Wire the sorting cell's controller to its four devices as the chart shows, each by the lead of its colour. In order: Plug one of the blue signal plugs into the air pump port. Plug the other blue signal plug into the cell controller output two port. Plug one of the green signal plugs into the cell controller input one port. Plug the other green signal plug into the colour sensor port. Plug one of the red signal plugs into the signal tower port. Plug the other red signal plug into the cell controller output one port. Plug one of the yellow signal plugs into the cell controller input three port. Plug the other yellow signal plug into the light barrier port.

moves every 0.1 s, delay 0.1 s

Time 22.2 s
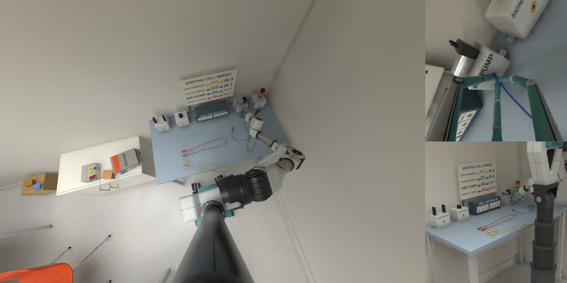C569 R566781432482562576515578440012t500485700i508509698m493508698e610702299

R501502497m512492495
R502504494
R502504493
R501502494
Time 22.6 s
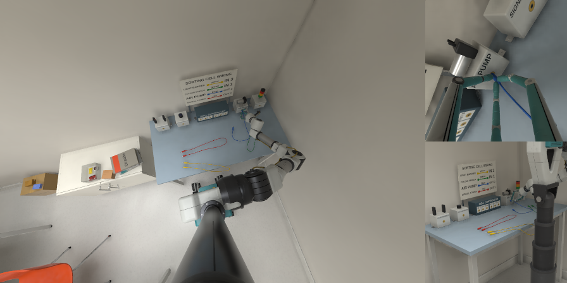C569 R566782431482562577515579440008t500485700i507504698m493503697e611703297

hold
R500500497i488498496m512499496
Ri488499496
hold
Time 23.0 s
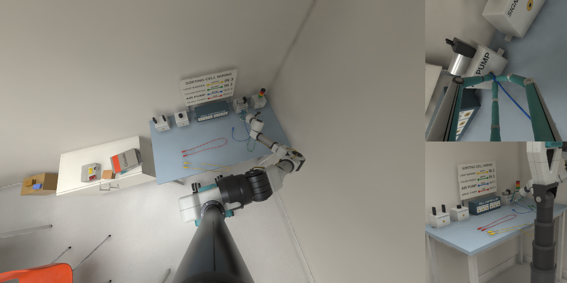C569 R567783430482561577514579440007t500485700i507502698m493501697e611703296

hold
Rt500498499i509508502m491509503
Rt500497499i511510502m489510503
Ri512511502m488511503
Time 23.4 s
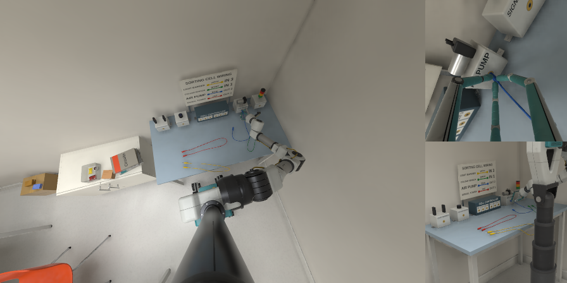C569 R567783430482561577514579440019t500483700i513508699m487508700e611703296

Ri504503501m496502501
Ri499499500m501499499
Ri497497500m503497499
hold
